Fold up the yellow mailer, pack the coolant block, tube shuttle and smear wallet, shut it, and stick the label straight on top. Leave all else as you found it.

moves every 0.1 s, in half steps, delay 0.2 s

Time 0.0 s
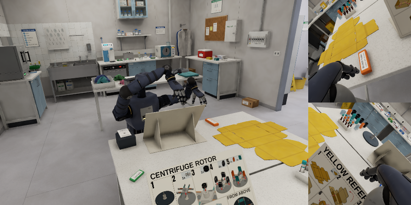C519 R535606553500600500556500417096t515488623i521606624m504606625r487607622l472604602e448590558 L589652649500600500444500583096t515512623i521394624m504394625r487393622l472396602e576658728

hold
E491501
E468505
E435510
E402516
E375520
E360522
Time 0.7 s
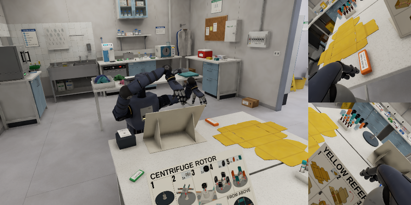C519 R535606553500600500556500417096t515488623i521606624m504606625r487607622l472604602e447590558 L589652649500600500444500583096t515512623i521394624m504394625r487393622l472396602e576658728

E359522
E372520
E398516
E433510
hold
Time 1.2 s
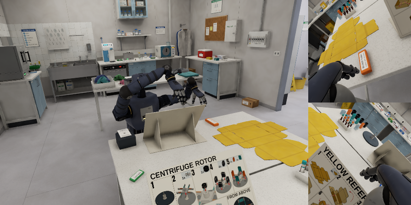C519 R535606553500600500556500417096t515488623i521606624m504606625r487607622l472604602e447590558 L589652649500600500444500583096t515512623i521394624m504394625r487393622l472396602e576658728

hold
hold
hold
hold
hold
hold
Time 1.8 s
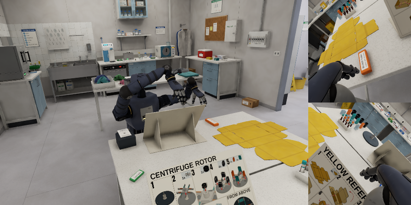C519 R535606553500600500556500417096t515488623i521606624m504606625r487607622l472604602e448590558 L589652649500600500444500583096t515512623i521394624m504394625r487393622l472396602e576658728

R500496500 L500496500
R500490500e500490500 L500490500e500490500
R500480500e500480500 L500480500e500480502
R498472500e498470498 L498472500e498472502
R498464500e498464498 L498464500e500464500
R500456500e500458500 L500456500e500458500
R500450500e501454504 L500450500e503452496
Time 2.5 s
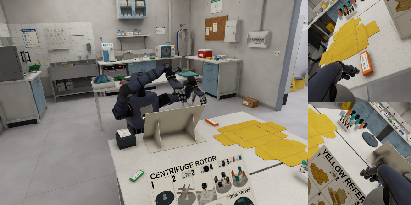C519 R535602553500600500556500417096t515488623i521606624m504606625r487607622l472604602e448586558 L589649649500600500444500583096t515512623i521394624m504394625r487393622l472396602e576654728

R500446500e503454507 L500446500e505452495
R500450500e502458502 L500450500e505454497
R500458500e500458500 L500456500e500458500
R500460500e498458498 L500460500e500458502
R498458500e498458500 L500458500e500458502
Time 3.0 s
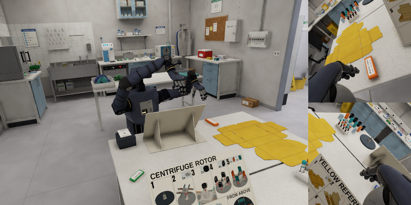C519 R535589553500600500556500417096t515488623i521606624m504606625r487607622l472604602e448574559 L589635649500600500444500583096t515512623i521394624m504394625r487393622l472396602e577642727

R498460500e500460500 L498460500e500460500
R500462500e500460500 L498462500e500462500
R500458500e500458500 L500458500e500460500
R500458500e500458498 L500458500e500458500
R500456500e500458500 L500456500e500458500
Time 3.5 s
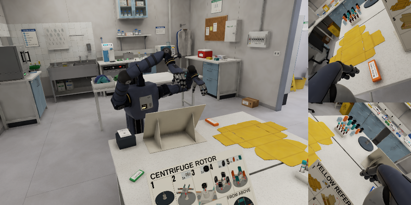C519 R535579553500600500556500417096t515488623i521606624m504606625r487607622l472604602e448563559 L589625649500600500444500583096t515512623i521394624m504394625r487393622l472396602e576631728

R500460500e500458500 L500458502e498458502
R500458500e500458500 L500458500e500458500
R498458500e498458498 L500460500e500458500
R498458500e498458500 L500458500e500458500
R500460500e500460500 L498460500e498460502
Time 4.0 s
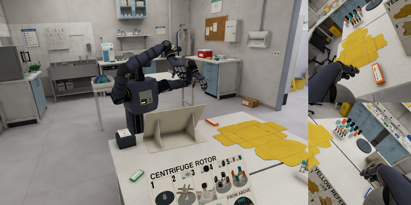C519 R535567553500600500556500417096t515488623i521606624m504606625r487607622l472604602e448552559 L589613649500600500444500583096t515512623i521394624m504394625r487393622l472396602e576620728

R500460500e500460500 L498460500e500460500
R500460500e500458500 L500458500e500460500
R500456500e500458500 L500456500e500458500
R500454500e500458500 L500456500e500456500
R498458500e500458500 L500458500e500458500
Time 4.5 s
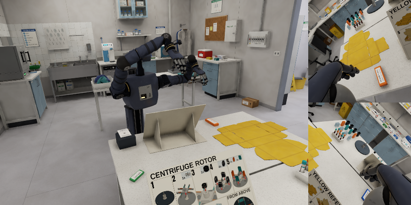C519 R535556553500600500556500417096t515488623i521606624m504606625r487607622l472604602e448541559 L589602649500600500444500583096t515512623i521394624m504394625r487393622l472396602e576609728

R498460500e498458500 L500458500e500460500
R500460500e500458500 L500460500e500458500
R500460500e500458500 L498460500e498458502
R500464500e498460498 L498466500e495462503
R500472500e497464493 L500472500e493468505
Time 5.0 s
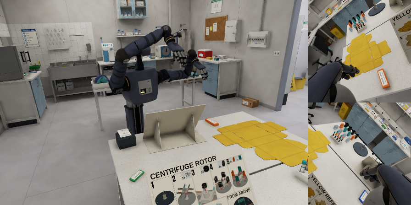C519 R535544553500600500556500417096t515488623i521606624m504606625r487607622l472604602e448527559 L589590649500600500444500583096t515512623i521394624m504394625r487393622l472396602e576595728

R498482500e499476496 L500482500e495478503
L500492500
R500498500
hold
hold
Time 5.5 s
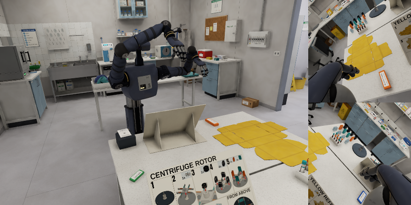C519 R534539553500600500556500417096t515488623i521606624m504606625r487607622l472604602e447522558 L589585649500600500444500583096t515512623i521394624m504394625r487393622l472396602e575590729

hold
hold
B500500503
B500500509
B500500517
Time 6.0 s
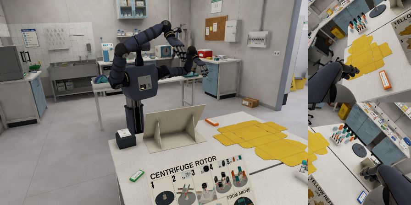C519 R535539553500600500557500418096t515488623i521606624m504606625r487607622l472604602e448522558 L589585649500600500444500583096t515512623i521394624m504394625r487393622l472396602e575590729

B500500524
B500500532
B500500539
R502500502 L500498502 B501500546
B501500551
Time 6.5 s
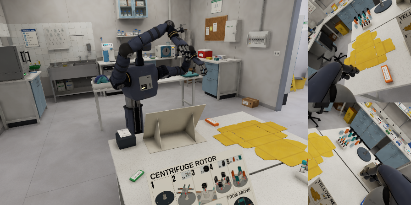C519 R544539561500600500564500423096t515488623i521606624m504606625r487607622l472604602e457522557 L589585662500600500436500577096t515512623i521394624m504394625r487393622l472396602e568590740

L499500502 B500500557
B500500563
B501500568
B501500572
B500500576
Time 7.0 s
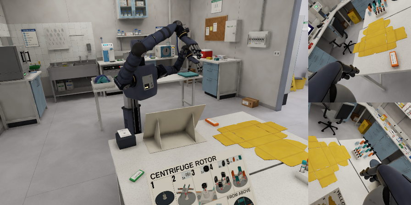C519 R563539582500600500579500439096t515488623i521606624m504606625r487607622l472604602e479522559 L584585690500600500421500561096t515512623i521394624m504394625r487393622l472396602e547591761

R500498500 B500500580
B501500582
R498498503 L498498503 B501500584
B501500585
B500500586
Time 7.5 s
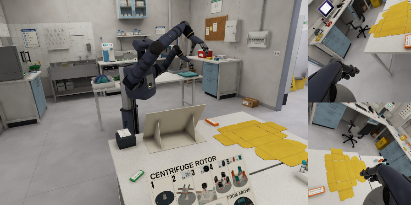C519 R580539616500600500594500465096t515488623i521606624m504606625r487607622l472604602e507522569 L569585726500600500406500535096t515512623i521394624m504394625r487393622l472396602e512591782

B500500586
B501500585
B501500583
B501500581
B500500579
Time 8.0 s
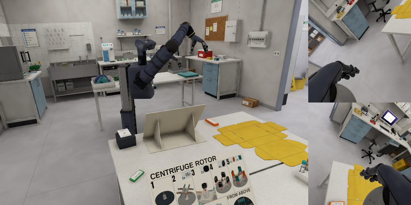C519 R587539652500600500600500493096t515488623i521606624m504606625r487607622l472604602e527522584 L545585754500600500400500507096t515512623i521394624m504394625r487393622l472396602e479591791

L499500498 B500500575
B501500571
B501500566
B500500561
B500500555
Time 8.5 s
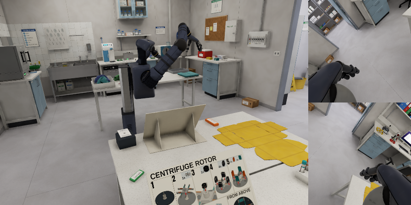C519 R582539690500600500597500523096t515488623i521606624m504606625r487607622l472604602e547522610 L512585775500600500403500477096t515512623i521394624m504394625r487393622l472396602e433591790

R499500496 L502498498 B501500549
B501500543
B500500536
R502500498 B500500529
B500500522
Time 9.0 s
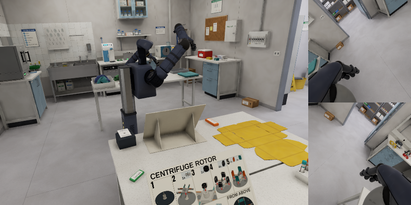C519 R575539710500600500592500539096t515488623i521606624m504606625r487607622l472604602e553522624 L492585782500600500408500461096t515512623i521394624m504394625r487393622l472396602e414590785

B500500514
R502500498 L502500498 B500500506
B503500501
B508500499
L504500500 B514500499
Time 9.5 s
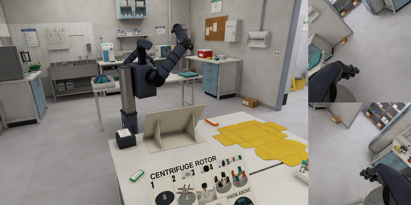C519 R572539716500600500590500544096t515488623i521606624m504606625r487607622l472604602e555522630 L485585783500600500410500456096t515512623i521394624m504394625r487393622l472396602e404590781

B521500498
B528500498
B535500498
B540500498
B546500497
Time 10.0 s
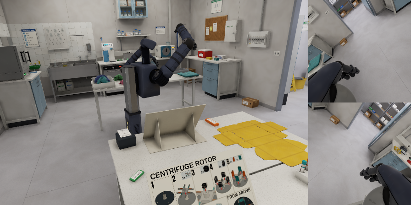C519 R583538721500600500590500544096t515488623i521606624m504606625r487607622l472604602e566522635 L497585788500600500410500456096t515512623i521394624m504394625r487393622l472396602e417590787

B551500497
B556500497
B560500496
B564500496
B567500496
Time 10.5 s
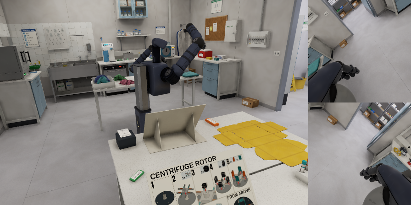C519 R606539730500600500590500543096t515488623i521606624m504606625r487607622l472604602e585522644 L520585799500600500410500457096t515512623i521394624m504394625r487393622l472396602e437590797

B570500495
B572499495
B573499495
R502500498 B574500497
B574500498
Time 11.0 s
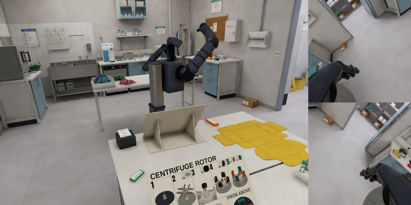C519 R645539745500600500591500541096t515488623i521606624m504606625r487607622l472604602e625522660 L560585816500600500409500459096t515512623i521394624m504394625r487393622l472396602e479590816

B574500496
B573499495
B571500496
B569500497
B566500497
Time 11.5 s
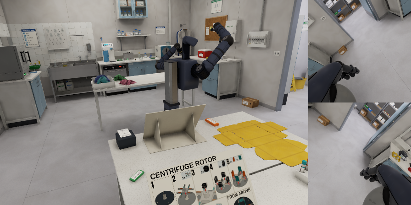C519 R681539760500600500592500540096t515488623i521606624m504606625r487607622l472604602e660522675 L597585831500600500408500460096t515512623i521394624m504394625r487393622l472396602e517590833

B563499495
B559500496
B554500498
B549500498
B544500497
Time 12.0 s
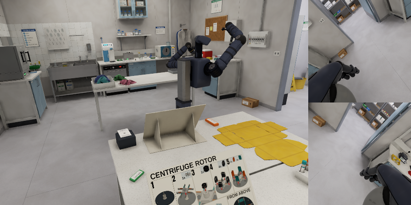C519 R712539771500600500592500539096t515488623i521606624m504606625r487607622l472604602e690522687 L629585844500600500408500461096t515512623i521394624m504394625r487393622l472396602e548590846

B538500498
B532500498
B526500498
B519500499
B512500499
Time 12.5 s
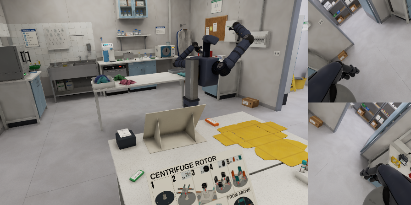C519 R731539778500600500593500538096t515488623i521606624m504606625r487607622l472604602e708522693 L648585851500600500407500462096t515512623i521394624m504394625r487393622l472396602e567590854

B506500500
B501500497
B499500492
B499500485
B499500478
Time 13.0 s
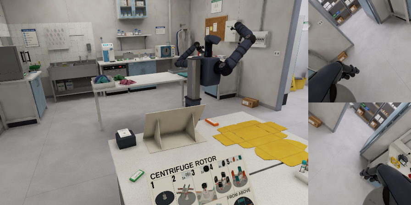C519 R734539778500600500593500537096t515488623i521606624m504606625r487607622l472604602e710522694 L652585852500600500407500463096t515512623i521394624m504394625r487393622l472396602e572590856

B498500471
B498500465
R500498496 L500498498 B498500459
B498500453
L502500498 B498500447
